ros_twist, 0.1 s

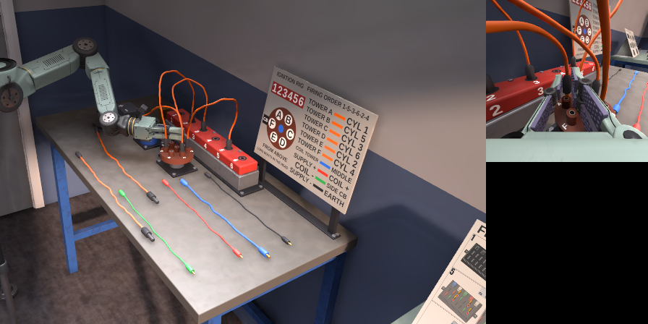R 731 -361 120, 77 -64 1, -64 -77 1, 14. Base. Camera 76 -1790 909, 47 73 -50, 86 -51 7

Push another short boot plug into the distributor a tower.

twist: {linear: {x: 0.001, y: 0.001, z: -0.029}, angular: {x: 0.00, y: 0.00, z: 0.00}}
gripper: {position: 0.000}
cmd_vel: {linear: {x: 0.000, y: 0.000}, angular: {z: 0.00}}
